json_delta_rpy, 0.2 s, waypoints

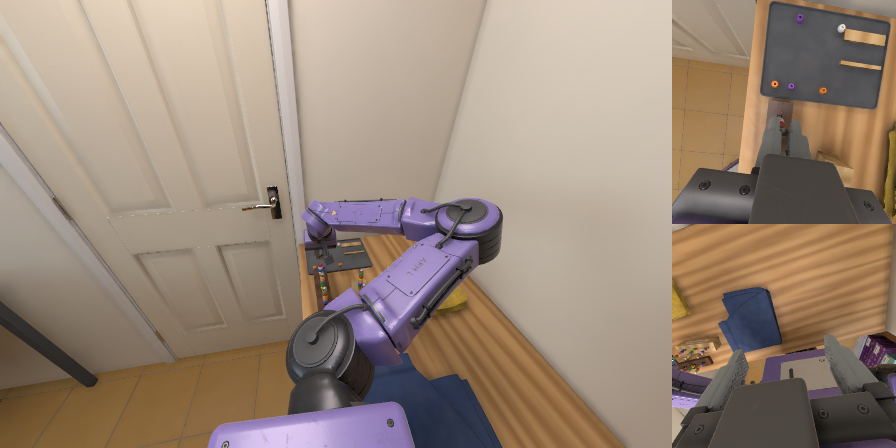R 355 46 496, 0 0 -100, 0 -100 0, 94. L 67 667 141, 0 38 -93, 100 2 1, 12. Base. Head 84 33. Camera 59 89 635, 9 83 -55, 99 -10 0

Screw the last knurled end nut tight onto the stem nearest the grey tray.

{"right": {"position": {"x": 0.2, "y": 0.5, "z": -0.1}}, "left": {"position": {"x": -1.3, "y": -2.4, "z": -0.9}, "rotation": {"roll": -0.2, "pitch": 0.2, "yaw": 0.0}, "grip": 0.07}}
